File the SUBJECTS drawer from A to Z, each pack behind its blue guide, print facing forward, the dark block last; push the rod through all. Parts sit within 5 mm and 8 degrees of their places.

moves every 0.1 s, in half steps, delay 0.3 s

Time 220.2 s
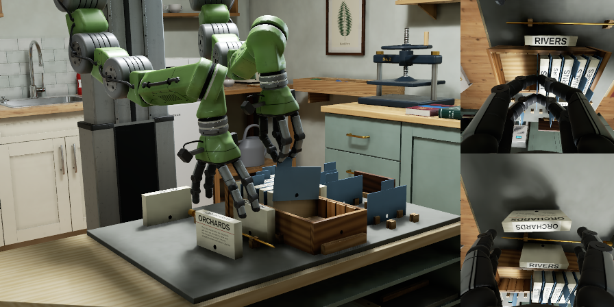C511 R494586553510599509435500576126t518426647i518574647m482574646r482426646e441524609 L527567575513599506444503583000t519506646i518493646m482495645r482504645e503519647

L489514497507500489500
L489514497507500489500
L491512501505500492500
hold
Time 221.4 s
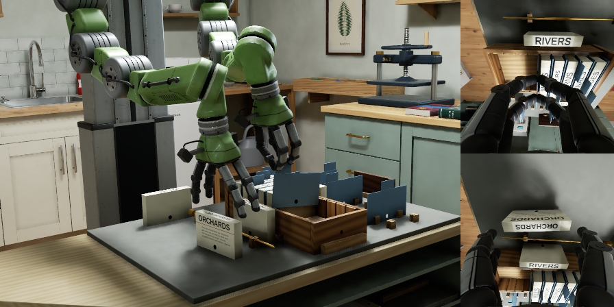C511 R494586553510599509435500576126t518426647i518574647m482574646r482426646e442524609 L526571573522597511444503583000t518506646i518493645m482495645r482504645e500517644

L499494506
L499486506
L501480506
L501480506
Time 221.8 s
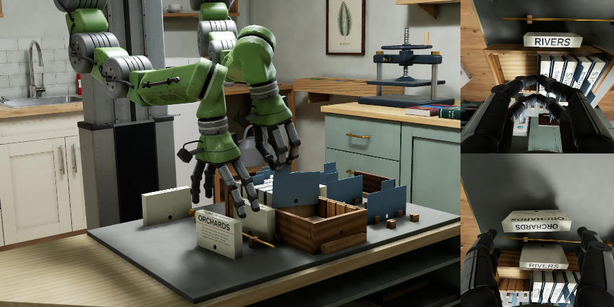C511 R494586553510599509435500576126t518426647i518574647m482574646r482426646e442524609 L525570573522597511444503583000t518507646i518493646m482495645r482504645e500517644

L501486506
hold
hold
hold
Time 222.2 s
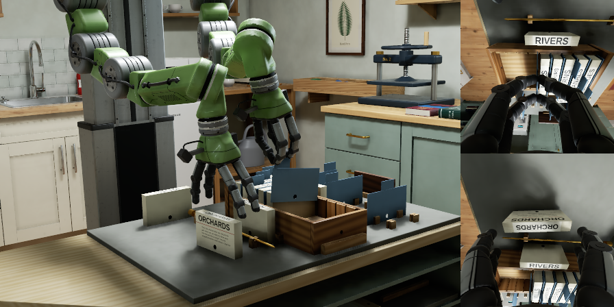C511 R494586552510599509435500576126t518426647i518574647m482574646r482426646e441524609 L525567573522597511444503583000t518507646i518494646m482494645r482505645e500516644

L501498506503500501500
L502494508503498501500
L504490510506498501500
L505490511507498503500
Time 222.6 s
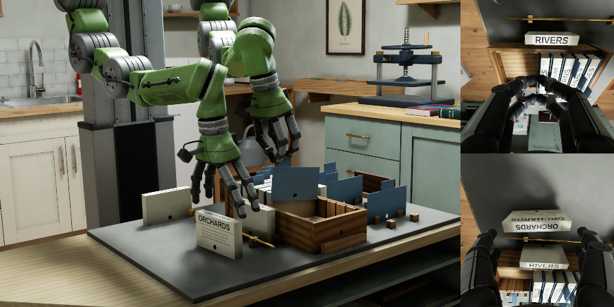C511 R494586552510599509435500576126t518426647i518574647m482574646r482426646e442524609 L526566573522597512444502583000t518507646i518494646m482494645r482505645e500515643

L505496509506498501500
L502506508
L501514506
L501514506
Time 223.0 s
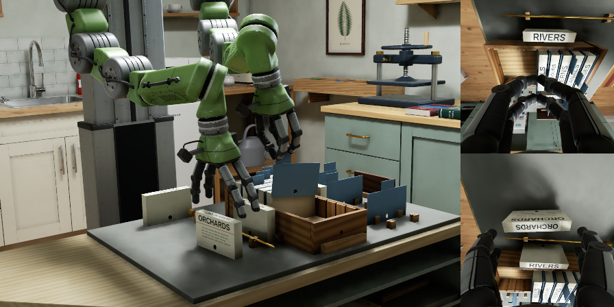C511 R494586553510599509435500576126t518426647i518574647m482574646r482426646e442524609 L526564574520597516443498582000t518507646i518494646m482494645r482505645e501513642

L502510508
L502508508499500498500
L498512504503500493500
L491516501508500490500
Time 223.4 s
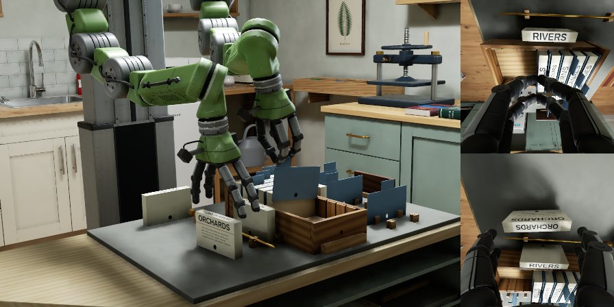C511 R494586552510599509435500576126t518426647i518574647m482574646r482426646e442524609 L527567574520596517443498582000t518507646i518494646m482494645r482505645e502513641

L487514498507500489500
L488512500505500490500
L493506504
hold
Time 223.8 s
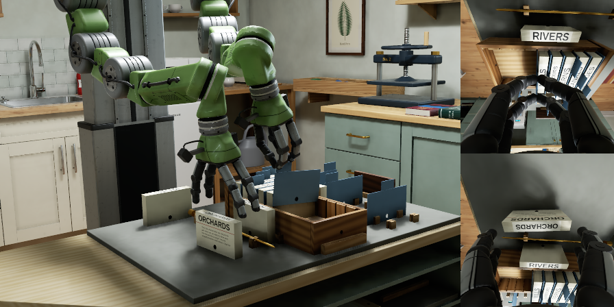C511 R494586553510599509435500576126t518426647i518574647m482574646r482426646e441524609 L526570574525595521443497582000t518507646i518494646m482494645r482505645e500512640

Lt500491496r500489495
hold
hold
hold
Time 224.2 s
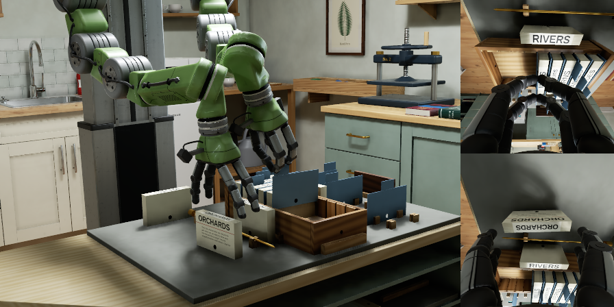C511 R494586552510599509435500576126t518426647i518574647m482574646r482426646e442524609 L525571573528593522442498582000t518507646i518494646m482494645r482505645e498511638

hold
L500500507
hold
L500500507
hold
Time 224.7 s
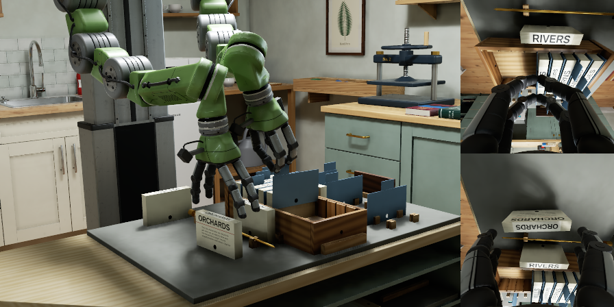C511 R494586552510599509435500576126t518426647i518574647m482574646r482426646e442524609 L525571573528593522442498582000t518507646i518493646m482494645r482505645e498511638

hold
R491500496
R482498490 L500500507
R471498483 L500502507
R463498478 L500506507
R470498481 L500516507
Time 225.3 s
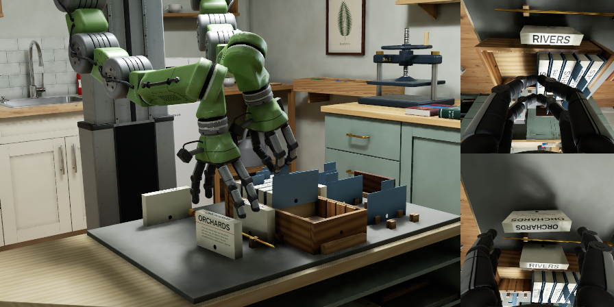C511 R493586552510599509435500576126t518426647i518574647m482574646r482426646e441524609 L525571573528593522442498582000t518507646i518493646m482494645r482505645e498511638

R483498492 L500528507
R494500499 L501534509500500500500
L501534509
L501526509500500500500
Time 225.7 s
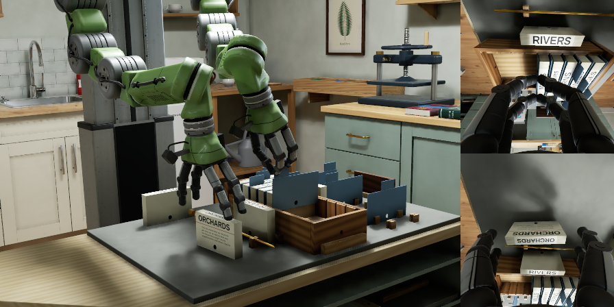C511 R486586547511599509435500576126t518426647i518574647m482574646r482426646e438524607 L524574573528593522442498582000t518507646i518493646m482494645r482505645e498512637

L500514507t500493497i500508496m500509496r500492496
Lt500498499i500503499m500503499r500497499
Lt500501500i500499500m500499500r500501500
Lt500501500i500499500m500499500r500501500
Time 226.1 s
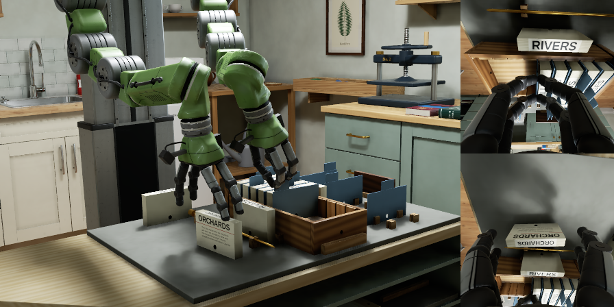C511 R486586547510599509435500576126t518426647i518574647m482574646r482426646e438524607 L525580573528593523442497582000t518507646i518493646m482494645r482505645e498512636

Lt500502500i500498500m500498500r500502500
Lt500502500i500498500m500498500r500502500
Lt500505500i500495500m500495500r500505500
Lr500505500
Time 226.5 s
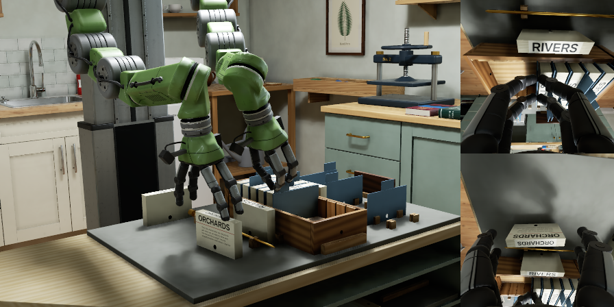C511 R486586547510599509435500576126t518426647i518574647m482574646r482426646e438524607 L524581572528593523442498582001t518508647i518492646m482492646r482507646e498512636

Lm500496501r500505501
Lt500502500i500498501
Lr500502501
Lm500499500
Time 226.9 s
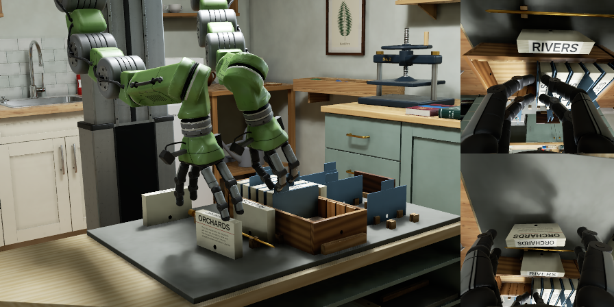C511 R486586547510599509435500576126t518426647i518574647m482574646r482426646e438524607 L525581572528593523442498582010t518513647i518487646m482488646r482511646e498512636

Lr500501500
L501498509
L501494509
L503480512
R500500504 L507470519498502501500t500501500i500499500m500499500r500501500
R509500511498500504500 L521476534498504504500
R518502517494500506500 L534486552496506505500m500499500
